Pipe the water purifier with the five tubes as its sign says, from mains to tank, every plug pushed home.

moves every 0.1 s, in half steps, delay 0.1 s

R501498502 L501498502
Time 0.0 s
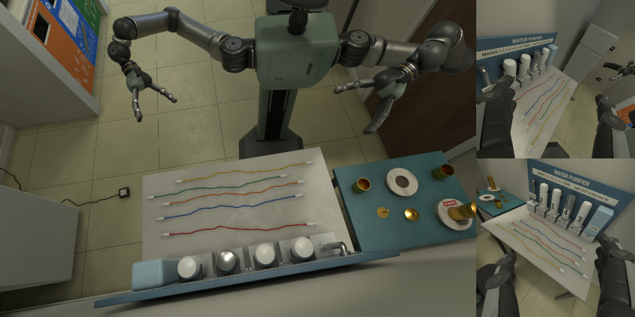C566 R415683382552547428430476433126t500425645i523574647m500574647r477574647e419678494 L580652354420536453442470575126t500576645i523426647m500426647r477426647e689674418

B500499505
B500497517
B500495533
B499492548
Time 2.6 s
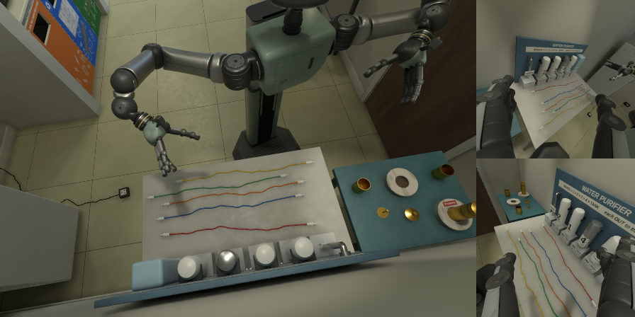C566 R447683336576547454461476411126t500424645i523599632m500574647r477599632e406678441 L610652374444536425417469547126t500576645i523426647m500426647r477426647e684674476

hold
R499498503499500503500t500502500m500498500
R494500496498502511500t500506500m500495500
R490504489498502524500t500508500m500492500
R482508479495502542500t500510500m500490500
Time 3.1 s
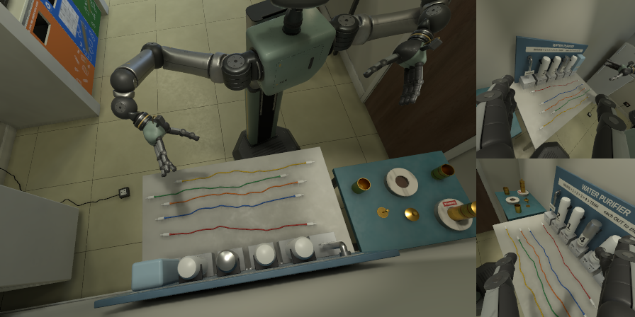C566 R446683336574549453462473412126t500427645i523599633m500571647r477599633e406676441 L609652374444536425417470547126t500576645i523426647m500426647r477426647e684674476

R474512467494502557500t500510500m500490500
R469518453496498567500t500509500m500490500
R468528443496492575500t500507499m500490499
R470544436499490577500t500506499m500489499
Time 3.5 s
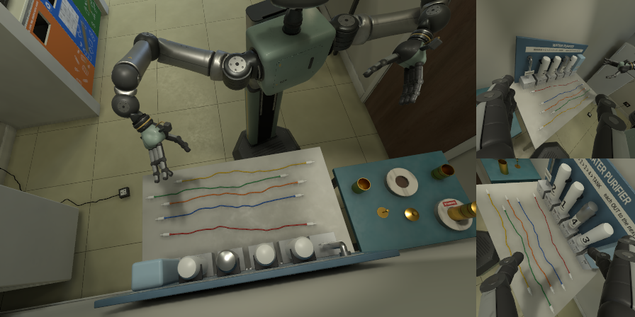C566 R440686328549572452475459412102t500439646i523599633m500558647r477599633e407660434 L609652374445536425417470547126t500576645i523426647m500426647r477426647e684674476

R470556432502490573500t500506500m500489500
R472566431503494569500t500507500m500489500
R473572435497498566500t500508500m500489500
R475576441489504567500t500509500m500489500
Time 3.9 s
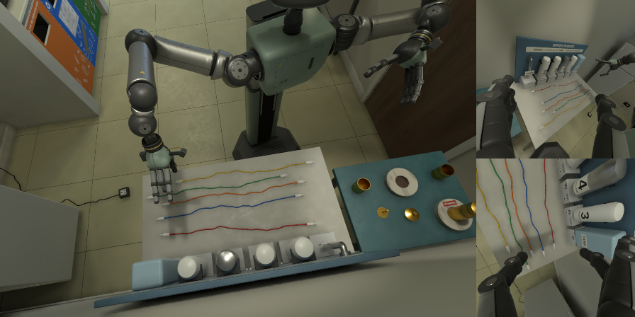C566 R432699313507590456506456411083t500445645i523599633m500545647r477599633e411644416 L610652374445536425417469547126t500576645i523426647m500426647r477426647e684674476

R475578445478510567500t500509500m500489500
R472578457466512562500t500509500m500488500
R471578465457510555500t500509500m500488500
R469584472455508541500t500509500m500489500
